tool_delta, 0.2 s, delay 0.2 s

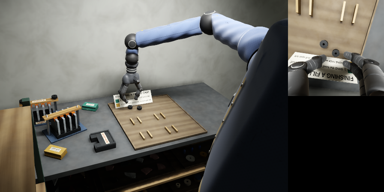R -46 720 1338, -1 100 0, -87 -1 -49, 50, tips 0 -40 177, 15 32 178, -15 32 178. Camera 1654, 3 46 89, 100 -5 0

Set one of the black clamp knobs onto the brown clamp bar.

R500500505500500499488t500511498i500494499m500494499
